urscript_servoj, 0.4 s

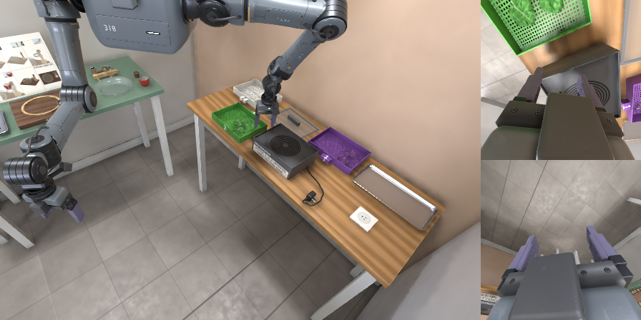R joints 16 -3 -11 84 -1 -100 13, 516 -147 160, 0 0 -100, 0 -100 0, 94. L joints -27 93 -92 119 32 -22 -92, -93 460 128, 0 0 -100, -20 98 0, 68. Torso joints 741. Base. Camera 872 385 876, -69 -1 -73, -10 99 7
servoj([0.2780, -0.0589, -0.1906, 1.4588, -0.0198, -1.7428, 0.2190]) # right
rq_move(0) # right
servoj([-0.4730, 1.6221, -1.6123, 2.0761, 0.5590, -0.3880, -1.6071]) # left
rq_move(72) # left
set_torso([0.741])
set_base([0.000, 0.000, 0.0000])

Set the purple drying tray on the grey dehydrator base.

servoj([-0.4589, 1.6816, -1.5852, 2.0067, 0.4932, -0.2849, -1.6546]) # left
set_base([0.000, 0.000, 0.0001])
